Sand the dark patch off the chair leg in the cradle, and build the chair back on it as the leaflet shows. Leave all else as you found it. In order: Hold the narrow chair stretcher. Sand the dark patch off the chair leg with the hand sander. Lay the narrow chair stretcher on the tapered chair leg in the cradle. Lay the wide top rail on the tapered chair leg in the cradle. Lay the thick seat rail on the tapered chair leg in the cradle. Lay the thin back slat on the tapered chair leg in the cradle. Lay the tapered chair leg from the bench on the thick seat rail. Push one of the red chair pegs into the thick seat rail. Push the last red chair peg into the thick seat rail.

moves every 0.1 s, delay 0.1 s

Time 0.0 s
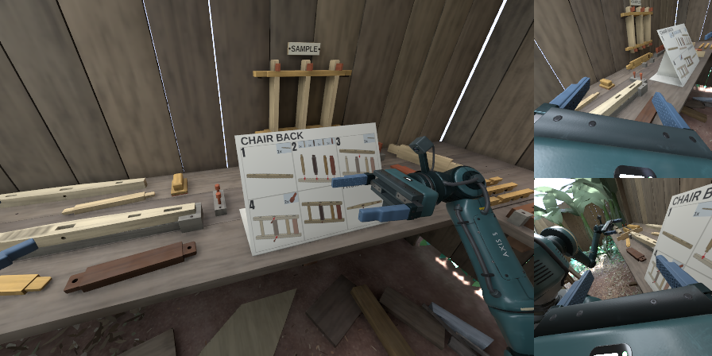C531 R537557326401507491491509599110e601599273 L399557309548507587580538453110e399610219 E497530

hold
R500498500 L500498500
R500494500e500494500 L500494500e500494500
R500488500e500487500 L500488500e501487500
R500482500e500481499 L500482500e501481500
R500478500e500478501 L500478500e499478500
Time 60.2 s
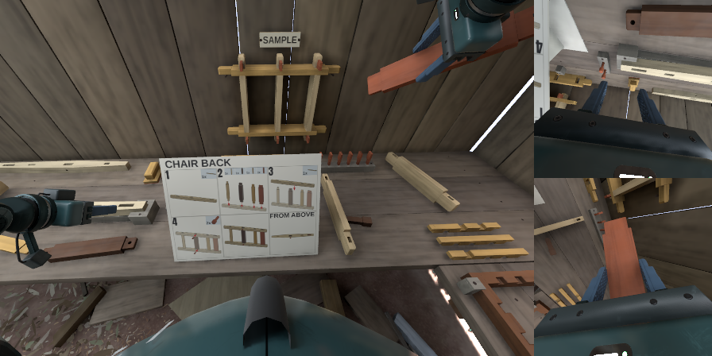C544 R574529366506576565485436576055e609537294 L395604327505575566400499508054e372568219 E500543

R438500495500481481500e479473513
R438500494499481481500e474473514
R438499494500480481500e469473515
R439500495500480481500e467474513
R439501495500481481500e462478514
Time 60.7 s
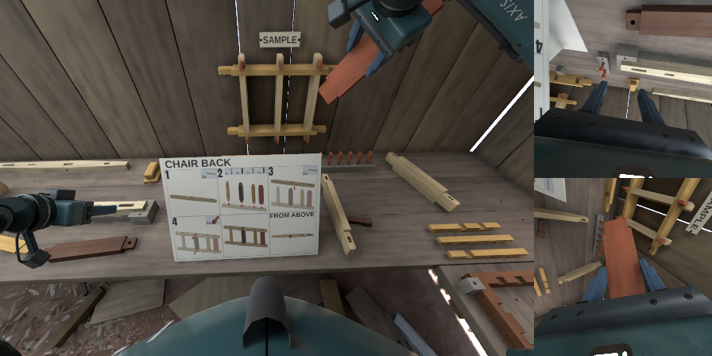C544 R544528363510573568442449563055e598525299 L395603327505575566400500508054e372569219 E500543

R439503495500481481500
R440510495500480481500
R441516495500480480500
R444522495500481480500
R446527495500481481500
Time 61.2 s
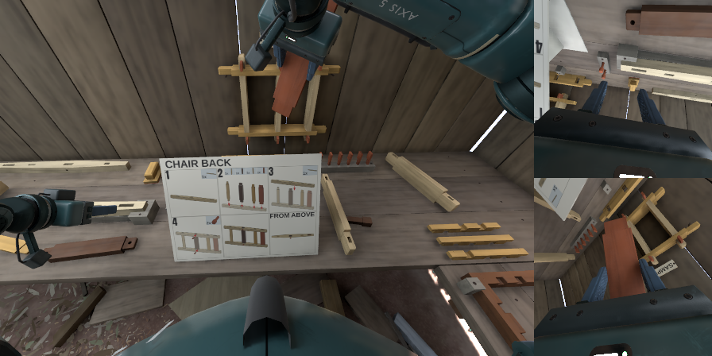C544 R508533360510569572407480532055e571517307 L395604327505575566400499508054e372569219 E500543

R458524497500485485500
R470518498500489489500
R485509498500494495500
R495503499500498499500
hold
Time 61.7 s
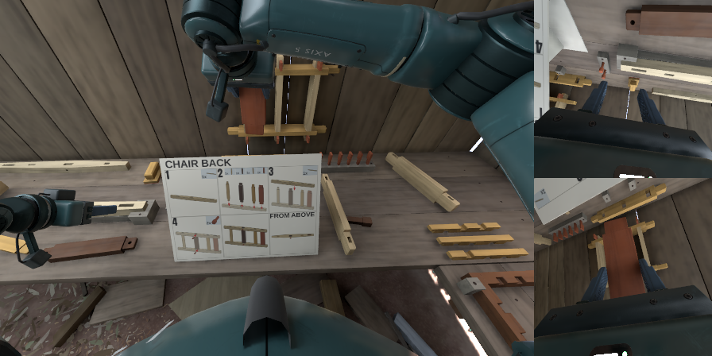C544 R491543358509567574401500512055e560517308 L395604327505575566400500508054e373569219 E500543

hold
R500499500500500500500
B500502501
B500505501
B500509502
B501513504
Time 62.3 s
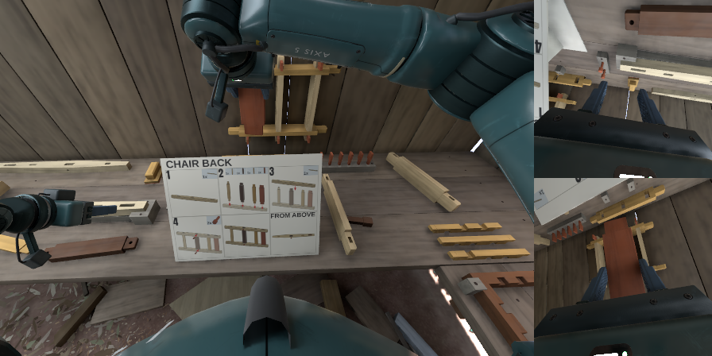C544 R491543358509567574401500511055e559517308 L395603327505575566400499508054e372569218 E500543

B501517505
B501521505
B500524506
B500526507
B501529508
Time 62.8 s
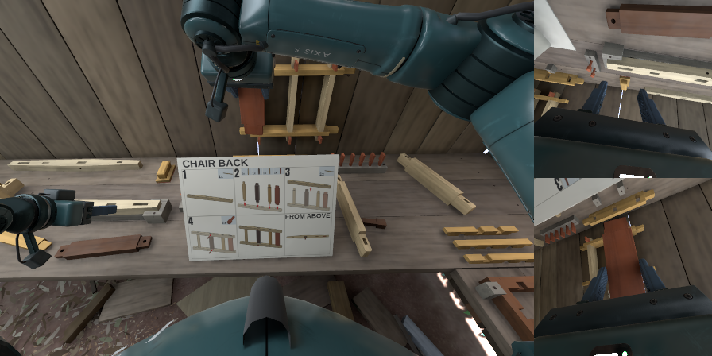C544 R491543358509567574401500511055e558517308 L395604327505575566400500508054e371569218 E500543

B501532509
B501533509
B501535510
B501537510
B501538510
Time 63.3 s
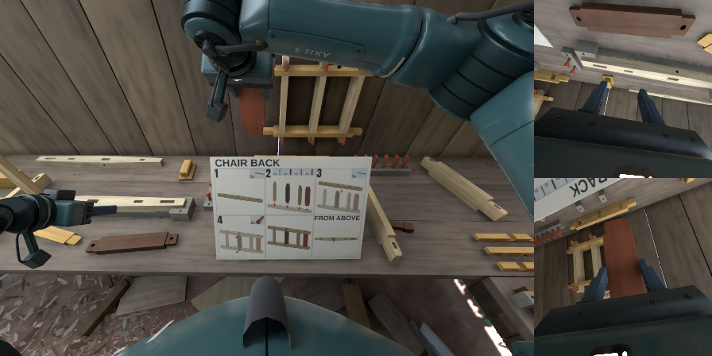C544 R491543358509567574401500512055e560517308 L395603327505575566400500508054e372569219 E500543

B501538510
B501539511
B501539511
B501538510
B501538510
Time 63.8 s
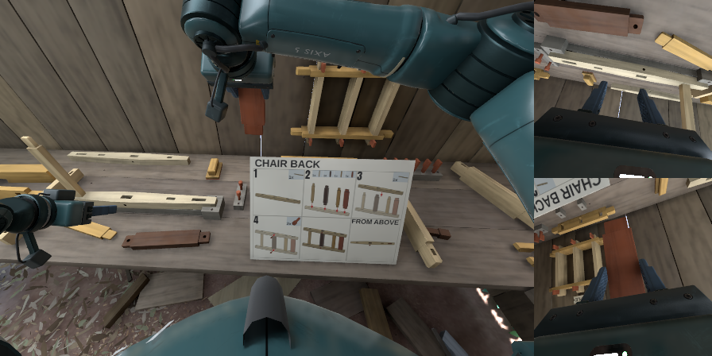C544 R491543358509567574401500512055e560517308 L395604327505575566400500508054e373569219 E500543

B501536510
B501535510
B501533509
B501531508
B501528507
